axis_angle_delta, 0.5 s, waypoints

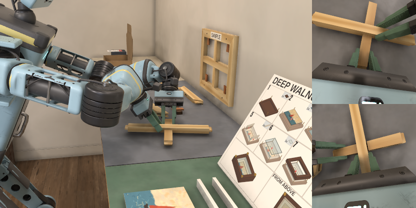R 541 -147 31, 56 -5 -83, -23 -97 -9, 27. L 593 -85 19, -16 -61 -77, -97 25 0, 27. Base. Camera 308 -1204 459, 20 93 -30, 98 -20 1

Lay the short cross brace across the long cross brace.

right position: -0.1 -0.3 -0.5; rotation: -0.99 -0.04 -0.15 3.1; gripper: 1.4
left position: 0.0 0.0 0.0; rotation: -0.55 -0.07 0.83 0.2; gripper: 1.5
